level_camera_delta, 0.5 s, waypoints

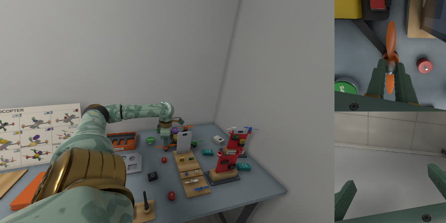R 440 365 -275, 0 100 0, -50 0 86, 110. L -9 439 487, 0 100 0, -2 0 -100, 15. Base. Head 60 26. Camera 502, 0 44 90, 100 0 0

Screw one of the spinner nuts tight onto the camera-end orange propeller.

R500500500 L500502500499398500515 B500500500 E500500
